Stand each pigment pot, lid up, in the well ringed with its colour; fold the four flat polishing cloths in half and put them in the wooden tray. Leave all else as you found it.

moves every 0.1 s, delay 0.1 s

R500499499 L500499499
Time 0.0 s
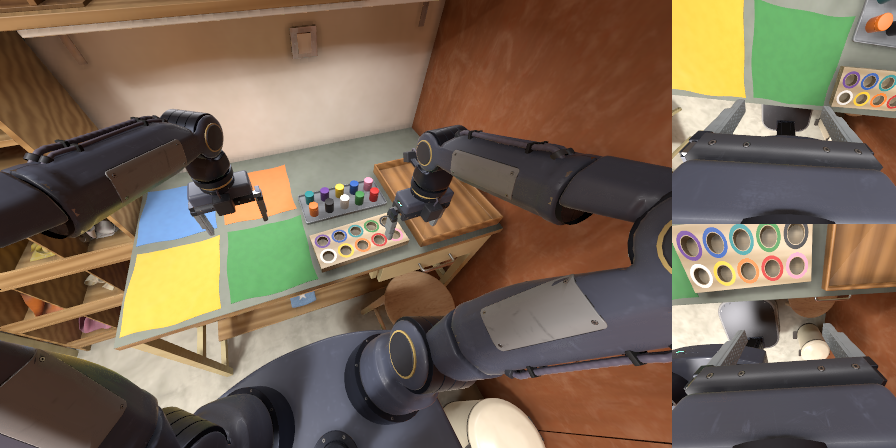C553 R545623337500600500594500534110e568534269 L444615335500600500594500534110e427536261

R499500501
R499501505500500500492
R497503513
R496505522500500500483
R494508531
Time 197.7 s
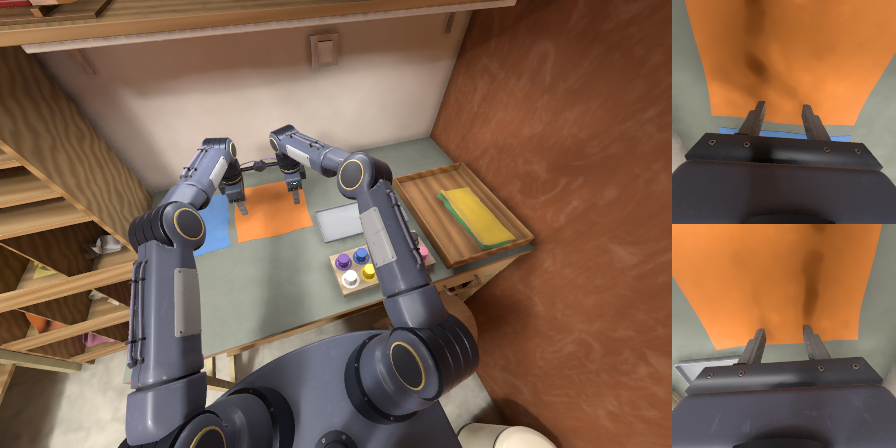C553 R464663403500600500473500596053e515588345 L421663391500600500528500404052e425591313

hold
hold
hold
L500499498
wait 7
R501501499 L501500498
R501503498 L501502498
R502505498 L501505498
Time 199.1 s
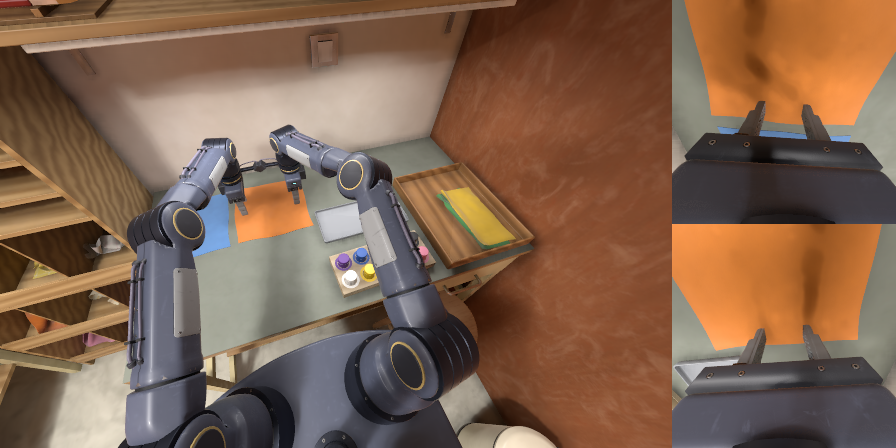C553 R464664403500600500473500596053e515589345 L421663390500600500527500404052e425591313

R502506498500500499500 L501507497
R501506498 L502506497
R500506497 L501505498
R501505498 L501505499
R501505499 L500505499
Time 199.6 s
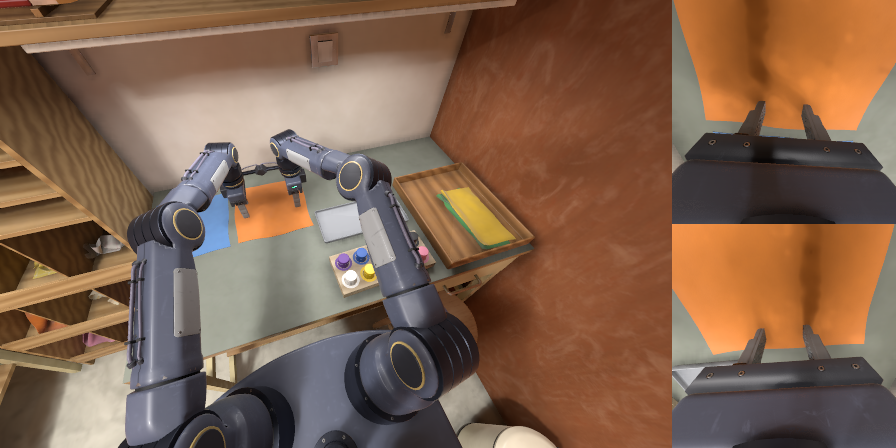C553 R464667402500600500473500596053e515590345 L421667390500600500527500404052e425591313

R500503499 L500503498
R500502499 L500503498
R500501499500500500497
hold
hold
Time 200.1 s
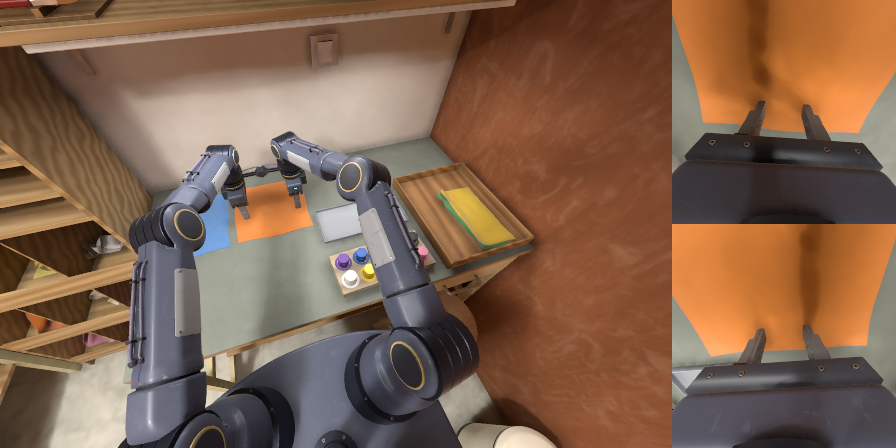C553 R464668403501600500473500596051e515591345 L421668390500600501528501404052e425592313

hold
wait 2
R501501498500500500497 L501501498500500500495
hold
L501501499500500500495
hold
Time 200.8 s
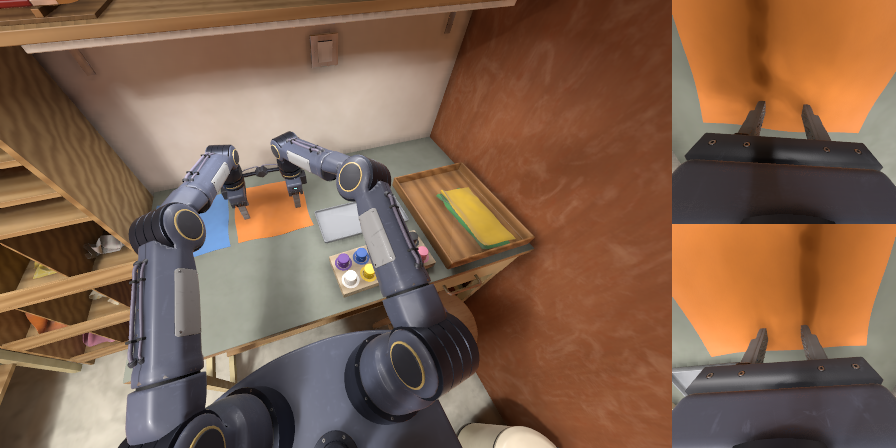C553 R464668403500600500473500596047e515590345 L421668390500600500528500404048e425592313

hold
hold
R500501499500500500495 L500501499500500500495
hold
hold
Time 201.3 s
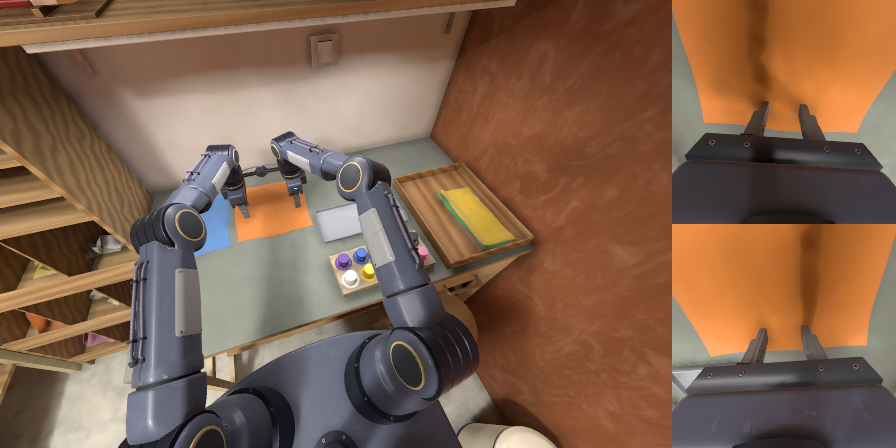C553 R464668403500600500473500596047e515591345 L421668390500600500528500404043e425593313

hold
hold
hold
R501501498500500500495 L501501498500500500495
hold
hold
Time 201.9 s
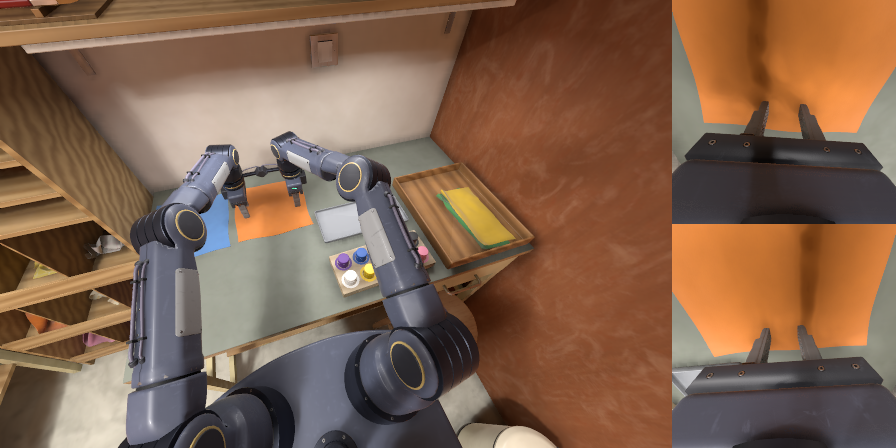C553 R464668402500600500473500596038e515590345 L421668390500600500528500404043e425592313

hold
hold
hold
R500501499500500500496 L500501499500500500495
hold
hold
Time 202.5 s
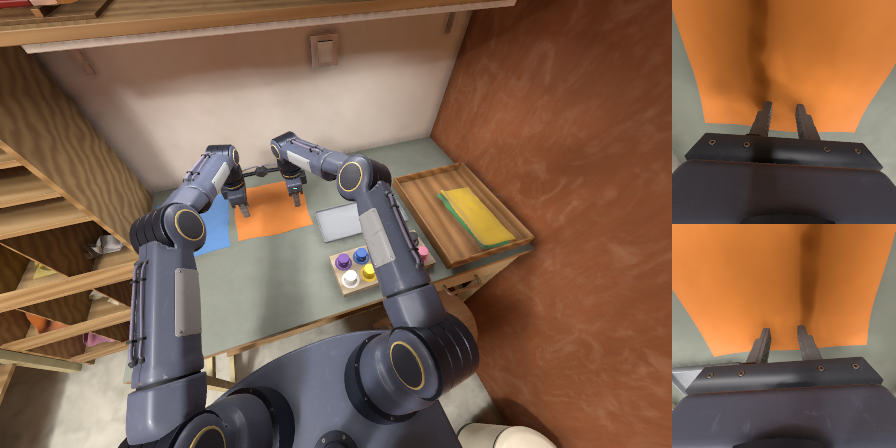C553 R464668403500600500473500596038e515590345 L421668390500600500528500404033e425592313

hold
hold
hold
R500501499500500500495 L501501498500500500496
hold
hold
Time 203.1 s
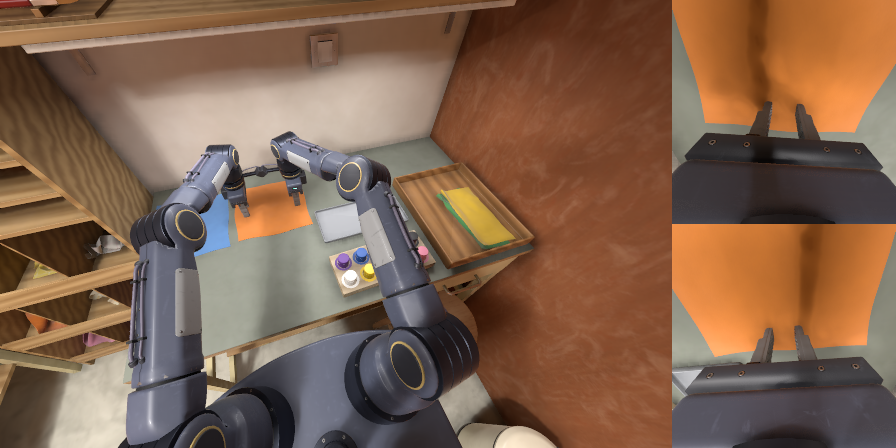C553 R464668403501600500473500596029e515591345 L421668390500600500528500404033e425592313

hold
hold
hold
R501501498500500500495 L500501499500500500495
hold
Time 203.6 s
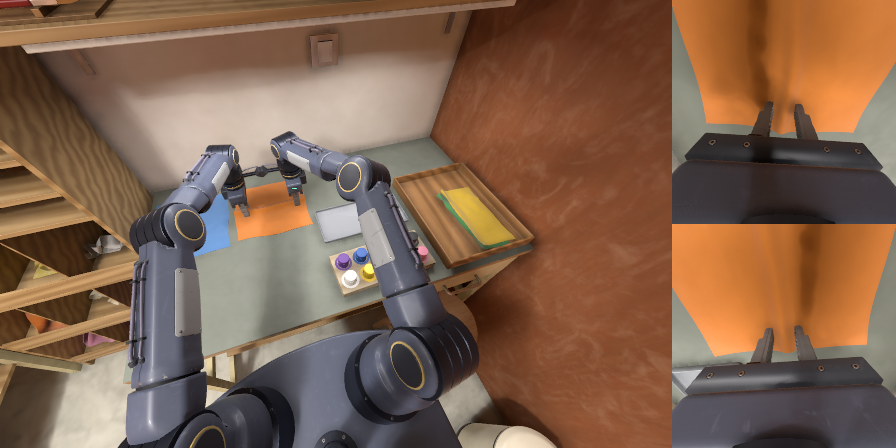C553 R464668403501600500473500596029e515591345 L421668390500600500528500404025e425592313

hold
R500501499
R500501499500500500495 L501501498500500500495
hold
hold
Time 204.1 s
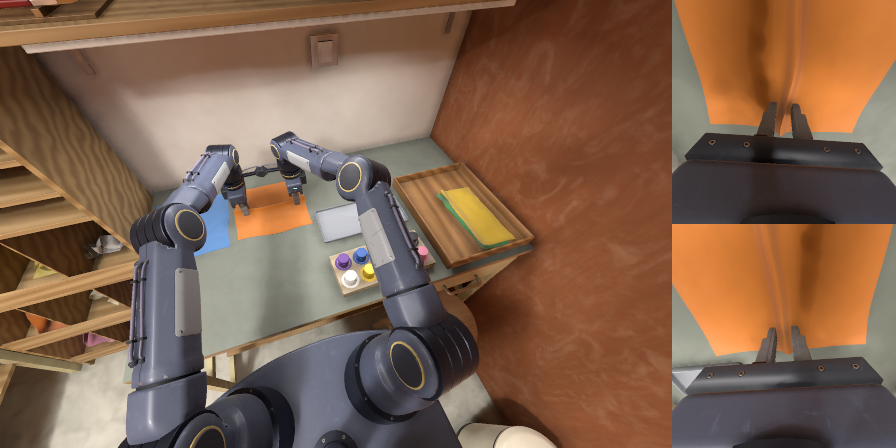C553 R464668403501600500473500596020e515591345 L421668390500600500528500404020e425592313

hold
R500501499500500501495 L500501498500500500495
hold
hold
hold
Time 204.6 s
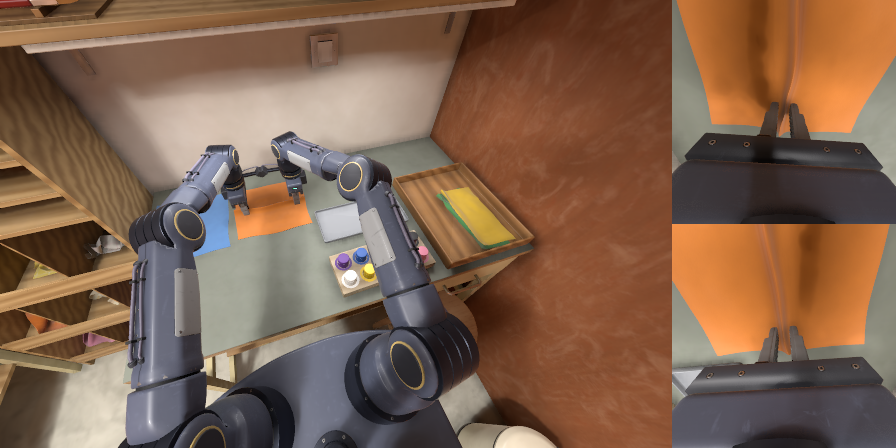C553 R464668403500600500473500596016e515590345 L421668390500600501528501404015e425592313

R501501499500500500492 L500501499500500500492
hold
L501501498
hold
R500501499500500500495 L501501498500500500495
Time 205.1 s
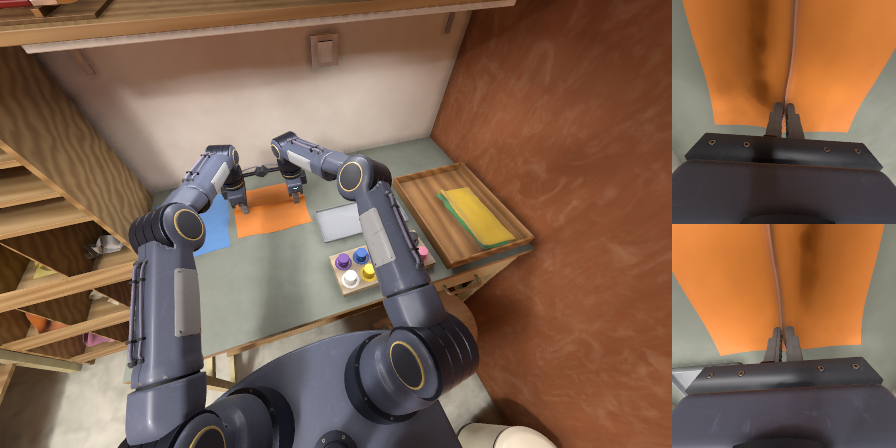C553 R464668403500600500473500596006e515590345 L421668390500600501528501404005e425592313

hold
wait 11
R500500499 L500499499
R501497498 L500496499
R501492498 L500492499
R500487499 L501487498
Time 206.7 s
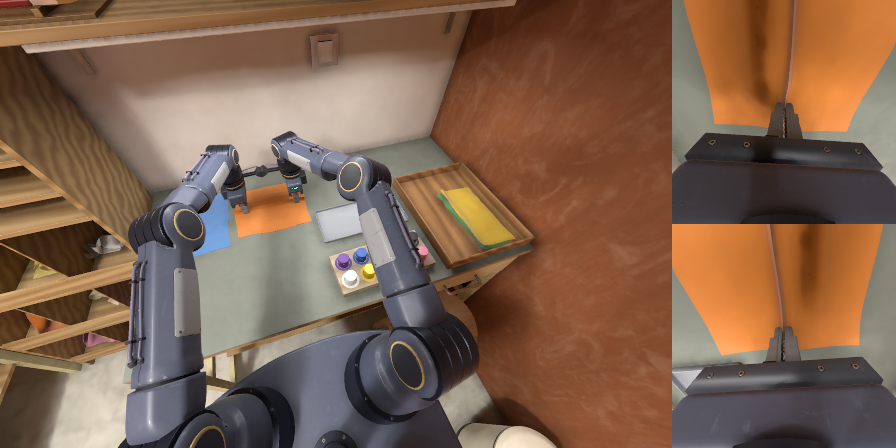C553 R465668402500600500473500596002e516589345 L421668390500600500528500404002e425591313

R500484499 L501484498
R500484498 L500483499
R501484498 L500483499
R501483498 L500483498
R501480498 L501481498
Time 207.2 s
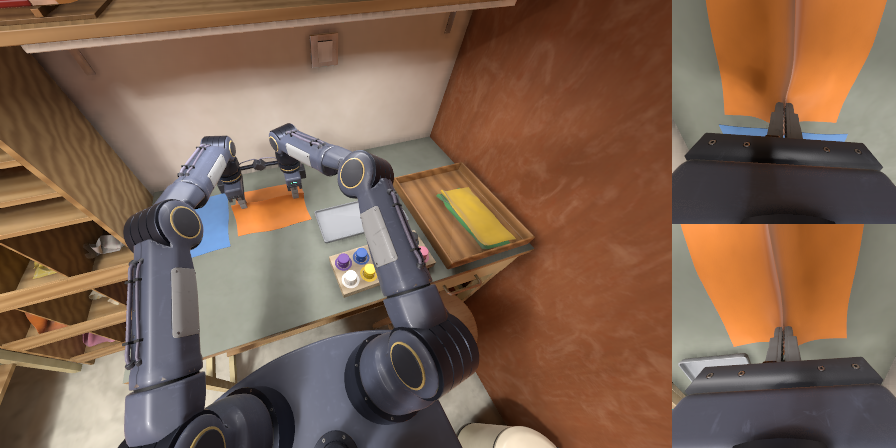C553 R464660402500600500473500596002e516586344 L421660390500600501528501404002e425588312

R501479497 L501479497
R501476497 L501476496
R501473497 L501474496
R501472497 L501472496
R501472496 L501472496
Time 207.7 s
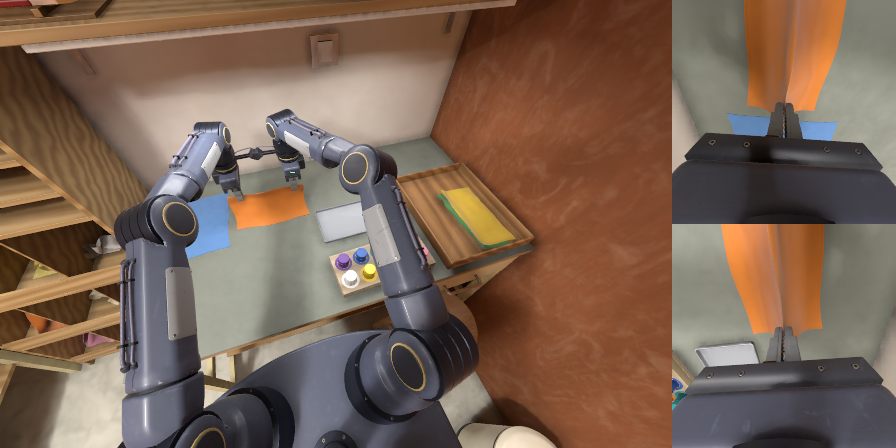C553 R465648401500600500473500596002e516580342 L422648389500600501528501404002e426583310

R501472495 L501472495
R502473494 L502473494500501500500
R504474488500501500500e509487496 L504474489
R506478481 L506478483500501500500
R508482474500502500500 L507483476500502500500
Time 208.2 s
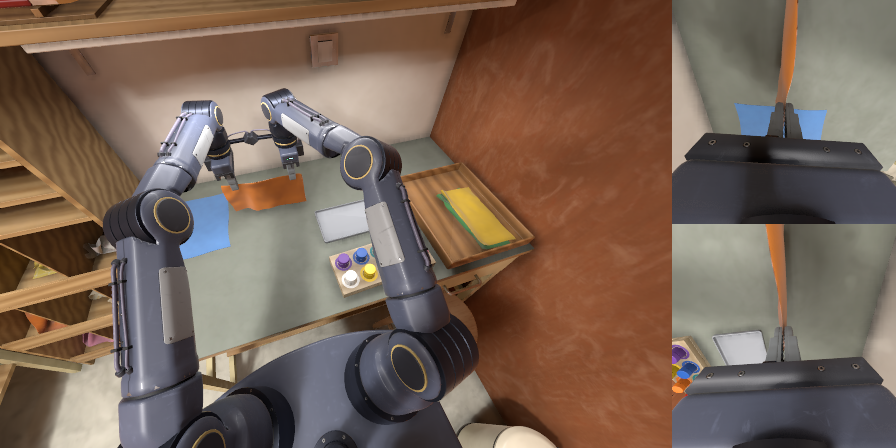C553 R466635398500600500474500597002e520572339 L423635386500600501527501404002e426573305

R509488470500503500500 L508488473500503500500
R510490467500503500500 L509490471500503500500
R510490467500503500500 L509490472
R510490467 L509490472499502500500
R510490468500502500500 L509490471499503500500
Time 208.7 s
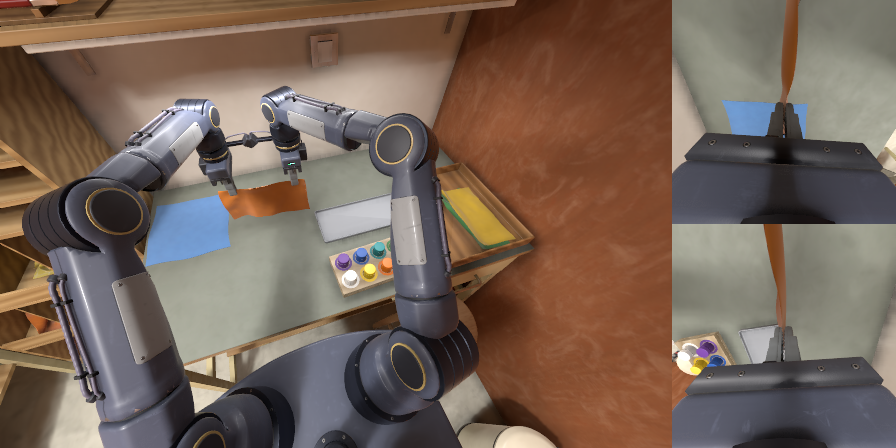C553 R470629383500600501478499598002e531559331 L427629373500600501523501403002e422558293

R510489469499503500500 L509489472500504500500
R509488470499503500500 L509488474500503500500
R509487471500503500500 L509487476500503500500
R509486472500503500500 L508486477500503500500
R508487474500503500500 L507486479500503500500
